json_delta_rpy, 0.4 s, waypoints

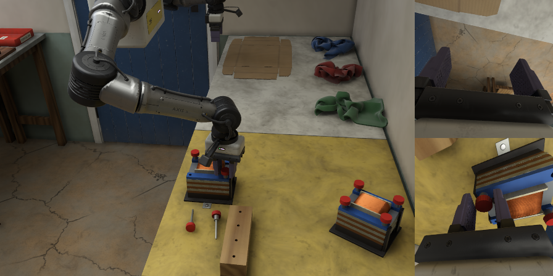R 387 -532 108, 0 0 -100, -98 20 0, 30. L 263 364 179, 0 0 -100, 0 -100 0, 94. Base. Camera 488 -1437 793, -13 83 -54, 99 13 -4

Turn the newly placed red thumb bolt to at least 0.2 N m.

{"right": {"position": {"x": -0.2, "y": -0.1, "z": 0.2}, "rotation": {"roll": -0.2, "pitch": -0.3, "yaw": 52.3}}, "left": {"position": {"x": -0.1, "y": 0.1, "z": 0.0}}}
